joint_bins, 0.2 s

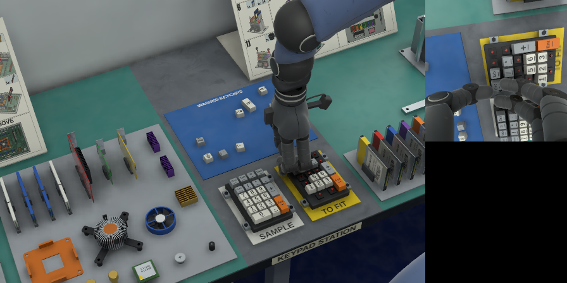R joints 115 13 -125 111 -55 13 9, 672 24 885, 0 0 -100, -100 7 0, 4, tips 0 -16 159, 15 14 160, -15 7 158. Torso joints 656. Camera -237 438 1964, 67 -19 -72, -31 -95 -3

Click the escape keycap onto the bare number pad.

128 128 128 128 128 128 128 14 128 126 129 128 131 128 128 130 127 128
